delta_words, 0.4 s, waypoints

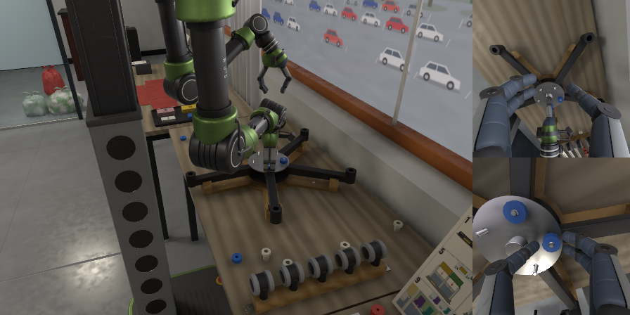R 96 644 1055, -1 100 0, -8 0 -100, 35, tips 0 -27 145, 12 25 146, -12 26 146. L 130 448 1282, 0 100 0, 98 0 -21, 47, tips 0 32 146, 12 -31 146, -12 -32 146. Base. Camera 740, -2 50 86, 100 3 0

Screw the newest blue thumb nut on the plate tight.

R up 8 ccw 20 open 1t500500499i500500500m500499499 L right 0 cw 1t500500500i500500500m500500500 B500500500
